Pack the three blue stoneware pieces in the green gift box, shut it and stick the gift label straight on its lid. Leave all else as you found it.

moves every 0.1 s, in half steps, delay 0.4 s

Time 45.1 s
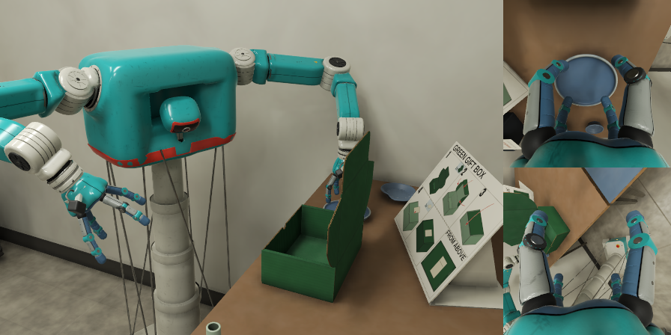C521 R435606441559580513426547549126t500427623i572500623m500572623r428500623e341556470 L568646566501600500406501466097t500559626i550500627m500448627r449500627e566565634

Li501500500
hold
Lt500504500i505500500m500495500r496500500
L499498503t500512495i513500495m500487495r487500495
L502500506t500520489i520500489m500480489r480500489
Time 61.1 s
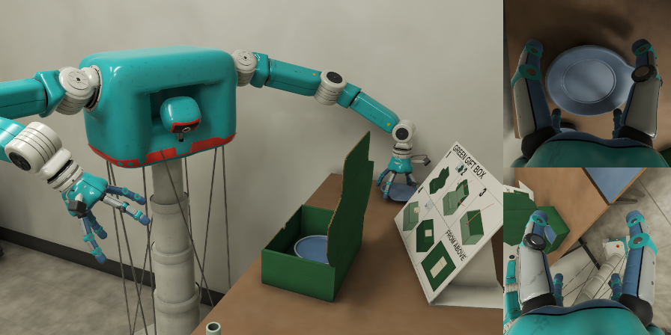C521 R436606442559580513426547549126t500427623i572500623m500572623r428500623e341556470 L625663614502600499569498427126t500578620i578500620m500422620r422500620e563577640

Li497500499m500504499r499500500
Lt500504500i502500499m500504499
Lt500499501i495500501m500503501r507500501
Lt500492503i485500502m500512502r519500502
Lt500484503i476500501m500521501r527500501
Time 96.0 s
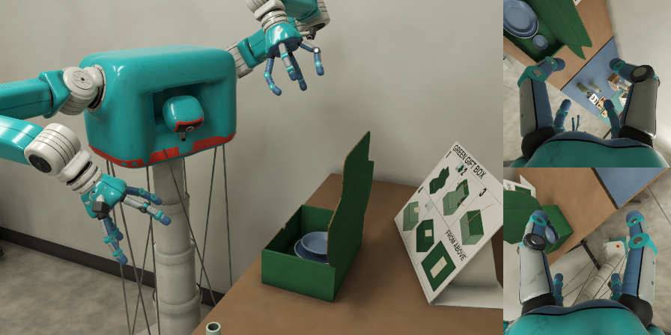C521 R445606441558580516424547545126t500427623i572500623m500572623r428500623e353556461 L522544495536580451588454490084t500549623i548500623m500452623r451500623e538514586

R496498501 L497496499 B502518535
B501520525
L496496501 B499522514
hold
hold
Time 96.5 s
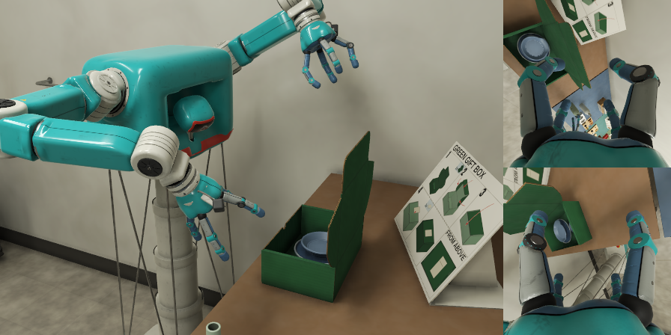C521 R488606445551580532414546522126t500427623i572500623m500572623r428500623e389556441 L547544518548580463588454515084t500549623i548500623m500452623r451500623e538514608

R496496501
hold
R500498500
hold
hold
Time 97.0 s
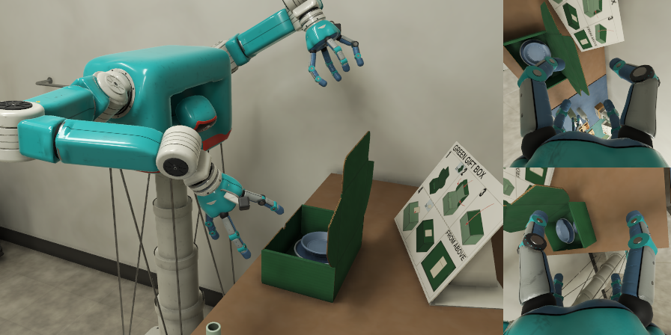C521 R495606446550580534413546518126t500427623i572500623m500572623r428500623e396555438 L551544522550580465587454519084t500549623i548500623m500452623r451500623e537514612

R498500501 L497500502 B500500499
R498508501e500518500 L498508501e503518498
R498524501e497536499 L500524500e505538497
R496540501e497548499 L497540499e507552495
R496548501e497554499 L497546499e508554497
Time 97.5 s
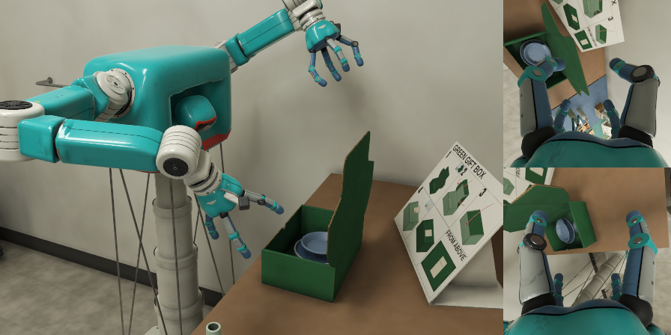C521 R495606446550580534413546518126t500427623i572500623m500572623r428500623e396555438 L550544523550580466587454519084t500549623i548500623m500452623r451500623e536514612

R498544501e500550500 L497544499e506550498
R500538500e500544500 L498538501e503546498
R498538501e500546500 L498538501e503548498
R498540501e500548500 L498540501e503550498
R498542501e500550500 L497542499e503550498
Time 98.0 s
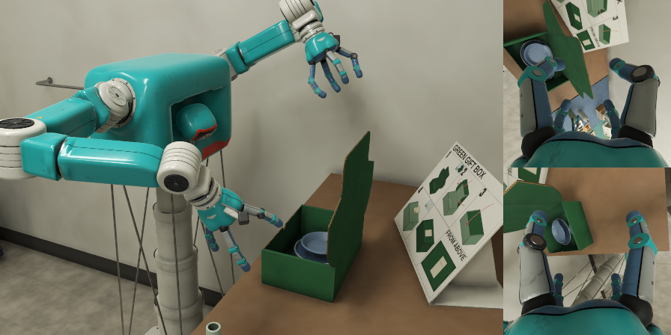C521 R494615447550580534413546517126t500427623i572500623m500572623r428500623e396565438 L550553523550580466587454519084t500549623i548500623m500452623r451500623e538524612

R498538501e500548500 L498540501e503550498
R498538501e500548500 L498536501e505550497
R498528501e500542500 L498528504e503544498
R501516502e502532499 L498516504e502532499
Re502516499 Le502516499
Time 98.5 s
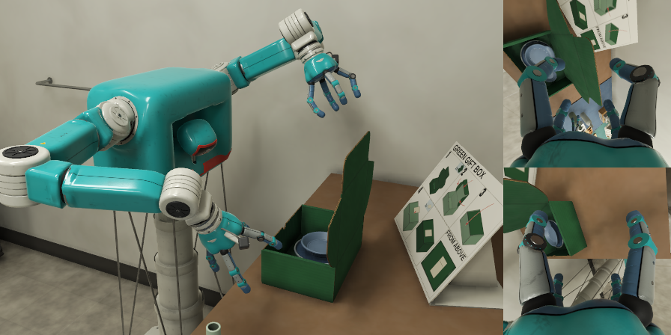C521 R494627446550580534413547518126t500427623i572500623m500572623r428500623e396578438 L550564522550580465587454519084t500549623i548500623m500452623r451500623e539537611

hold
L498498501
hold
hold
R503496515502502506500t500508500i492500500m500492500r508500500 L504508509503504501500i499500500m500502500r502500500
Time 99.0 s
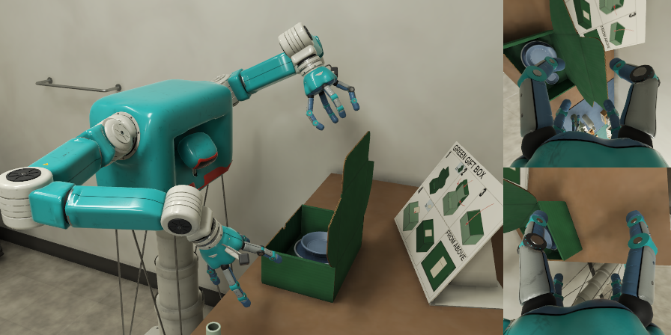C521 R494633446550580534413547518126t500427623i572500623m500572623r428500623e396587438 L550571522550580465587454519084t500549623i548500623m500452623r451500623e539547610

R511492534502506513500t500512500i488500500m500488500r512500500 L508518519506510501500t500490500i485500499m500516499r516500499
R522488560504512524500t500511500i489500500m500489500r511500500 L518536534508518502500t500498500i497500500m500503500r504500500
R531484583508518533500t500509499i490500499m500490499r510500499 L526554545512526504500t500490499i486500498m500514498r515500498
R536482599509520538500t500506500i489500500m500489500r511500500 L533566555513532505500t500501500i504500500m500495500r496500500
R538484600510520539500t500505500i489500500m500489500r511500500 L532568558516534506500
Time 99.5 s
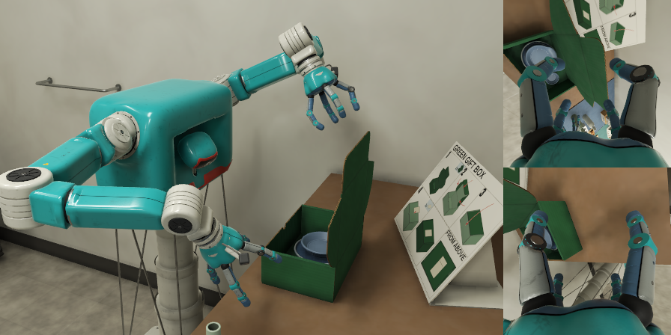C521 R494633447549581534413545519126t500429623i571500624m500571624r429500624e396587438 L550572523549580466587454518084t500549623i548500623m500452623r451500623e540547611

R535484593509520538500t500505500i489500500m500489500r511500500 L531568559516534506500m500493501r493500501
R529486577507518532500t500506500i496500500m500496500r504500500 L531566556516532506500
R519490555505512521500t500508500i496500500m500496500r504500500 L527558550515528504500
R511492534502506513500i499500500m500499500r501500500 L521548541512524504500
R503494515502502506500t500506500i484500498m500484498r516500498 L513532530508518502500
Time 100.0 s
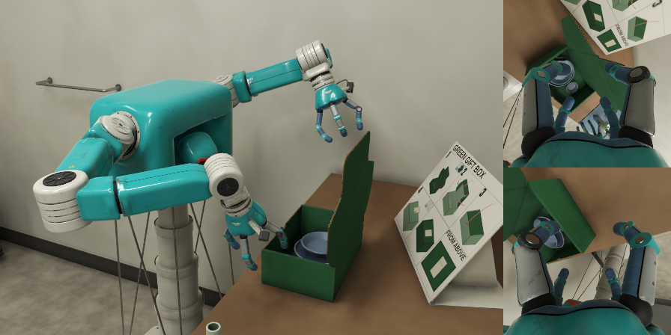C521 R502630469528590533407516534095t500444623i553500623m500553623r447500623e416589437 L558587535538586465590457491071t500543623i541500623m500459623r459500622e548557625

Rt500499500i498500500m500498500r502500500 L508518519504510502500
R498498501t500504499i494500499m500494499r506500499 L501506509
R498498501500500500500t500502500i505500501m500505501r495500501 L499500503
Rt500502500i504500500m500504500r496500500
hold
